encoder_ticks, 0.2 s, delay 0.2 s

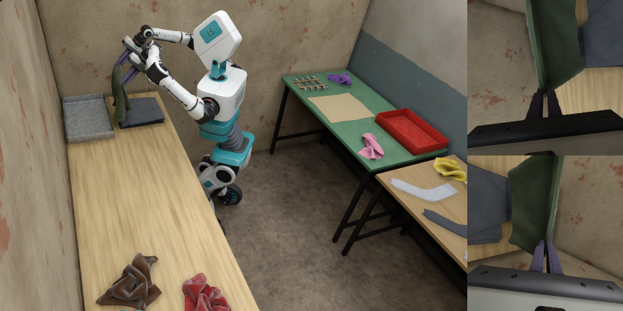R joints 112 14 -92 57 -76 61 -84, 684 15 1109, 51 46 -73, 57 45 69, 7. L joints 136 18 -113 92 91 -96 12, 550 180 1109, 51 46 -73, -57 -45 -69, 10. Torso joints 279. Base. Camera -455 1639 2134, 17 -74 -66, -94 -31 11
3323,2202,1003,2697,1179,2744,1097,7,3592,2257,759,3096,3080,960,2179,10,279,0,0,2048

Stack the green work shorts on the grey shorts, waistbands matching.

3274,2177,1010,2639,1163,2674,1035,7,3552,2242,734,3089,3007,982,2222,6,278,0,0,2048
